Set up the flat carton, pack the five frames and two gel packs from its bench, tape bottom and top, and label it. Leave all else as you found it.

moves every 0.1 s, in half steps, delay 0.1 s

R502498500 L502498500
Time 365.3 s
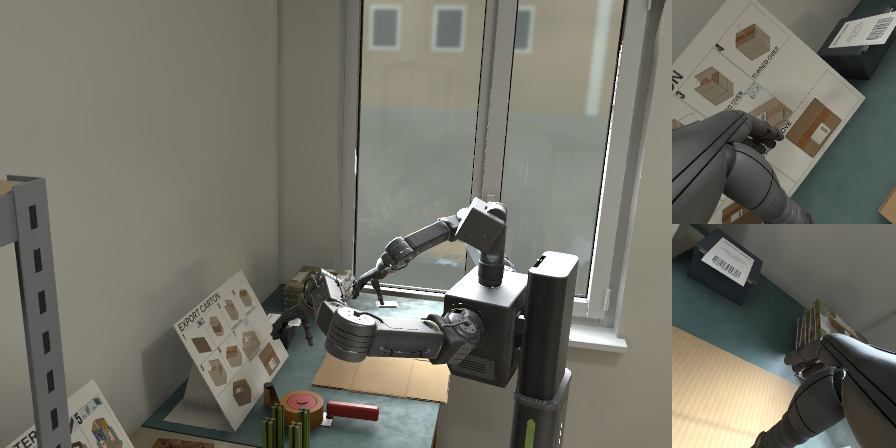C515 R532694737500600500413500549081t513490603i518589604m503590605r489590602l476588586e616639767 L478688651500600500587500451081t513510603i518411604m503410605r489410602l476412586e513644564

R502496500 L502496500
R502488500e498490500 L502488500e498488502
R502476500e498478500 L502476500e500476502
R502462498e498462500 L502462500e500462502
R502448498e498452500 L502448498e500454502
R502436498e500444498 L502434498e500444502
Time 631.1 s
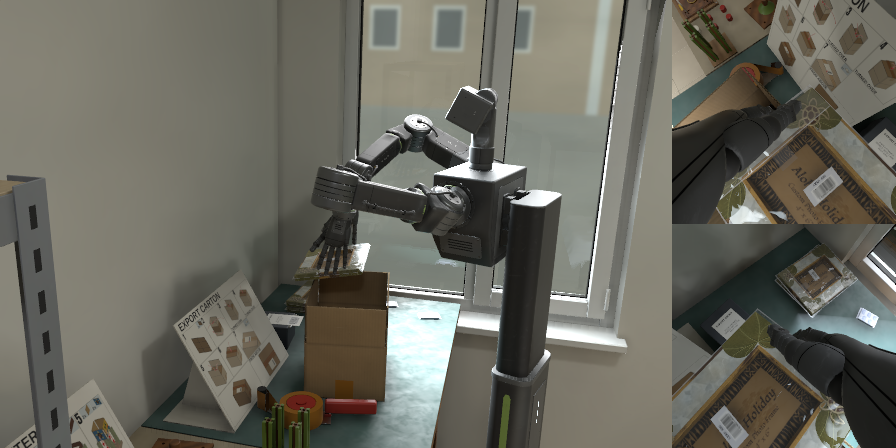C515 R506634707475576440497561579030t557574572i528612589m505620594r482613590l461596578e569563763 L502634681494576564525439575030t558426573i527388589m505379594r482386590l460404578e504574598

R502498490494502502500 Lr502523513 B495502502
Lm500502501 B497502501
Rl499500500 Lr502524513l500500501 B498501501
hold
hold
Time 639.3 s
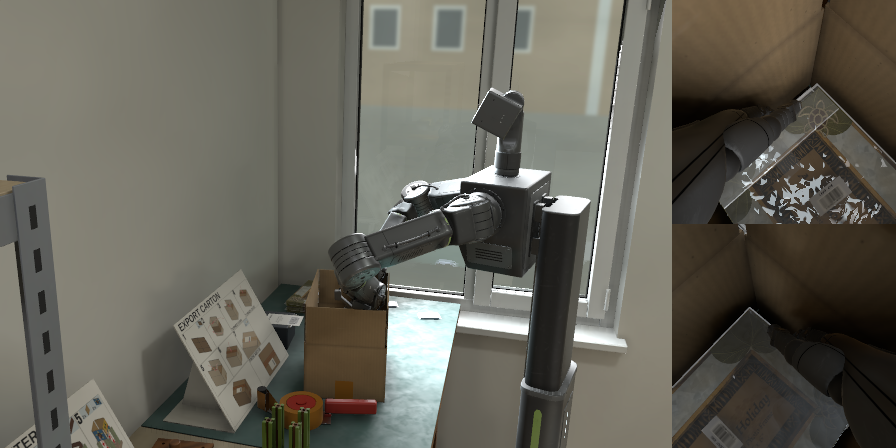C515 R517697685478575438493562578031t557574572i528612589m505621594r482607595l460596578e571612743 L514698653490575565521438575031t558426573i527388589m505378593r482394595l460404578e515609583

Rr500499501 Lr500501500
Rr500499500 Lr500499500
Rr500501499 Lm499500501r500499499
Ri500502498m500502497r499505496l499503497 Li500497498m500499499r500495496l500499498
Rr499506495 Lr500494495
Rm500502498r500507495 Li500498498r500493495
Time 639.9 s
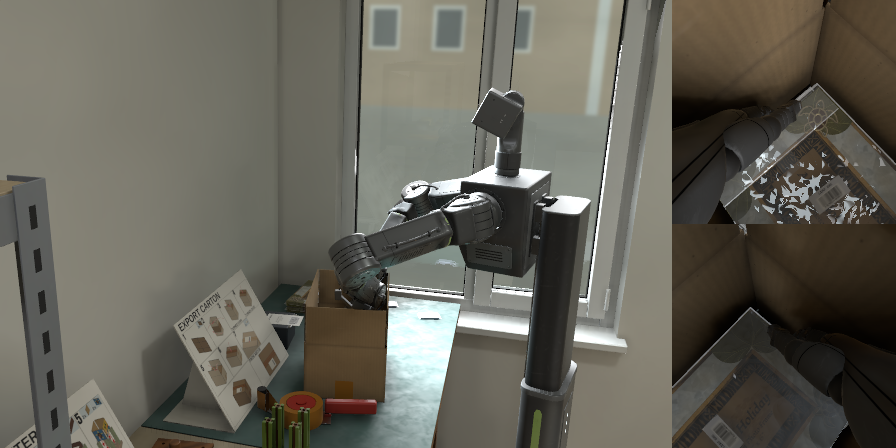C515 R517697685478575438493562578031t557574572i528613588m505621593r482610592l460597577e571612743 L514698654490575566521437575032t558426573i528386588m505377592r482390592l460404578e515609583

Rl500500499 Lm500497497l500499499
Rm500503498 Li500499499r500498498
Rl501499501 Li501497497
Lm500498498
Li500499498
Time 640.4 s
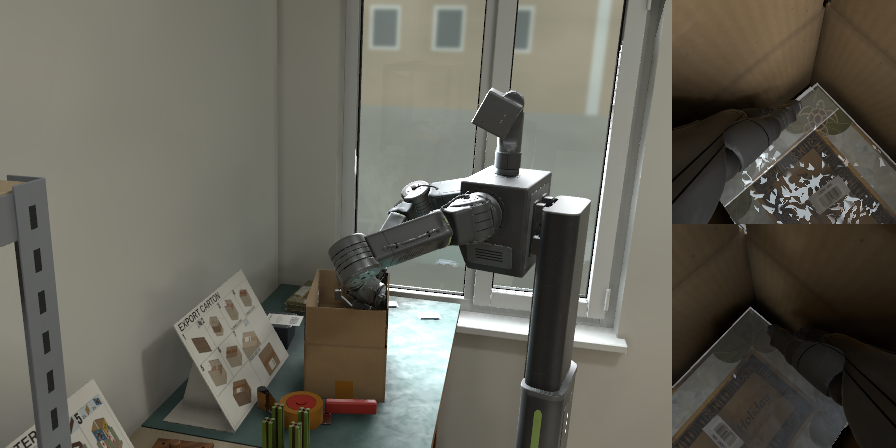C515 R517697685478575438493562578033t557574572i528614587m505623592r482616588l460598576e571612743 L514698654490575566521437575033t558426573i528384587m505376592r482384588l460403576e515609583

hold
Li500501501m500500499
hold
Li500501501
hold
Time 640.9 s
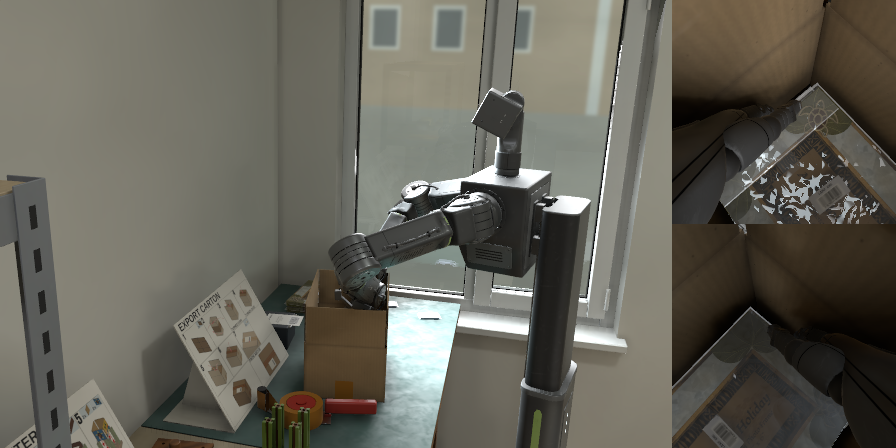C515 R517697685478575438493562578033t557574572i528614587m505623592r482616588l461598576e571612743 L514698654490575566521437575033t558426573i528384587m505378593r482384588l460403576e515609583

R504500504 L504498504m500497497
R504500506498500502500
Rm501500498
hold
Rm500502497
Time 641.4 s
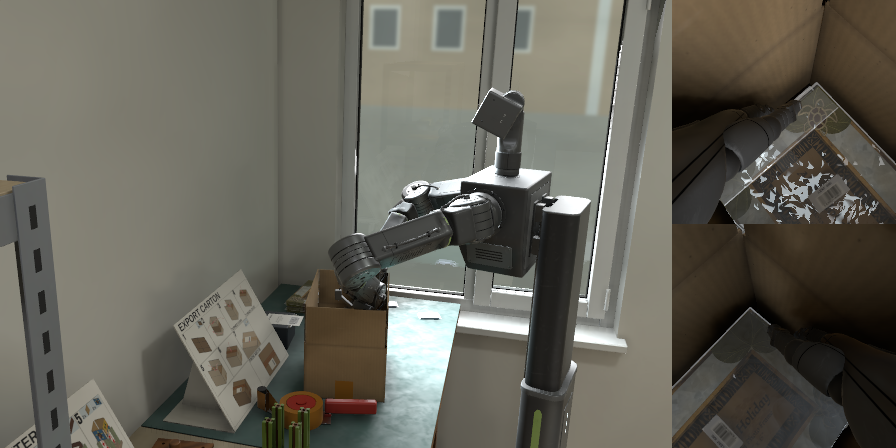C515 R517698685477575437493563577032t557574572i528614587m505622592r482616588l461598576e571612743 L514698654490575566521437575033t558426573i528385587m505376592r482384588l460403576e515609584

hold
Rm500502498
Ri500501500m500503498r500501499 Li500499499m500498498r500499499l500499500
R502488500m500503497 L504488502
R502474496 L504474504m500499499
R502448490500500498500 L502450508500500498500m500498498
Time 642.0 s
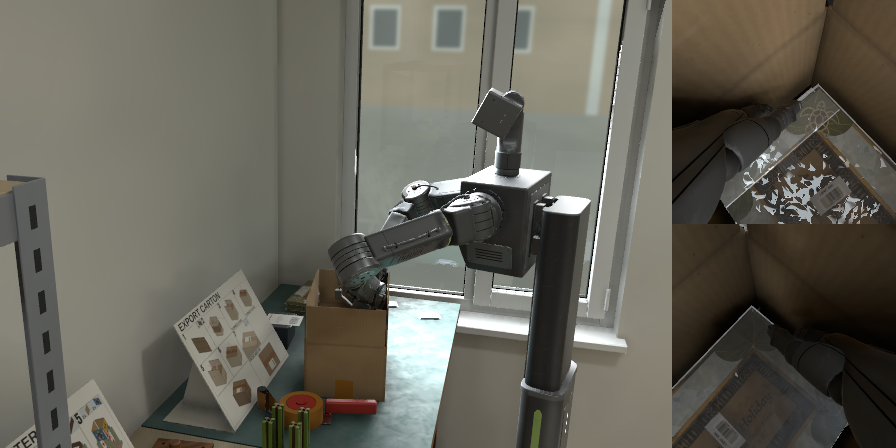C515 R517696685477574437493563577034t557574572i528616587m505624590r482617587l461598576e571611744 L514696654490575566521437575034t558426573i528385586m505376591r482383587l460402576e515609583

R500424488500500494500m499502498 L500424510498500496500
R498398488500500492500m499501500 L500398512498500492500
R498378490500500490500m500499502 L498380510498500490500
R498364494498500490500 L498366508500502490500e508434474
R498354496498500490500 L498354506500502490500
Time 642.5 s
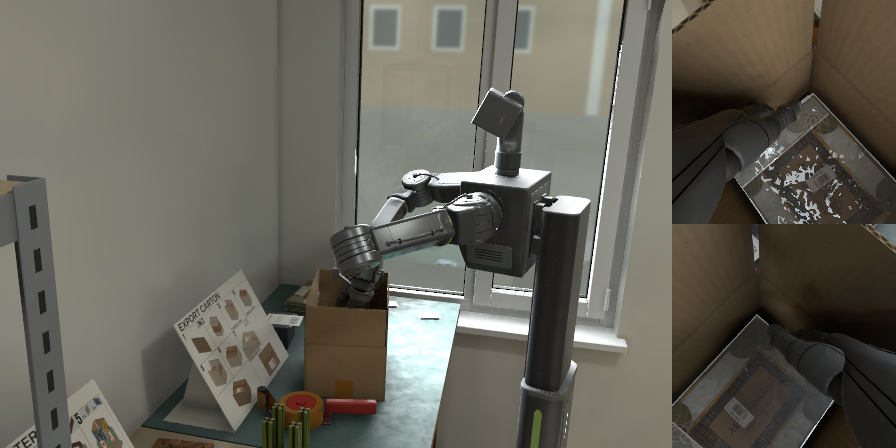C515 R516677683481576438497563577034t557574572i528615587m505625590r482617587l461598576e570600745 L513678656493576565518437575034t558426573i528384586m505374590r482383587l460402576e515600579

R500350498498498492500 L500348504500502492500
R500346500498498492500 L500346504500500492500e516430474
R500346500498498492500e508398498 L500346504500500492500e516418484
R500348500498500492500e510378486 L500348506500500490500e518404492
R500374510500502494500e516390488 L496368528500504492500e506400518
